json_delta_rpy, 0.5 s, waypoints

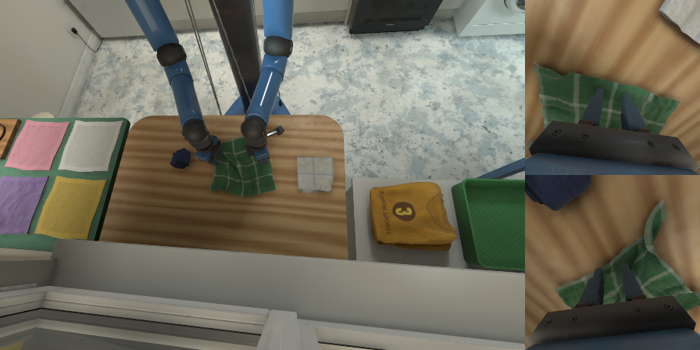R 469 -44 171, 0 -1 -100, -96 29 0, 33. L 458 145 172, 0 0 -100, 92 38 0, 33. Base. Camera 812 276 1028, -31 -14 -94, -8 99 -12

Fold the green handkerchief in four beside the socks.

{"right": {"position": {"x": 0.0, "y": -1.4, "z": -19.6}, "rotation": {"roll": 0.0, "pitch": 0.0, "yaw": -2.0}}, "left": {"position": {"x": 0.3, "y": -0.7, "z": -20.1}, "rotation": {"roll": 0.0, "pitch": 0.1, "yaw": 1.6}}, "base": {"forward": 0.1, "left": 0.2, "turn_left": 0.0}}
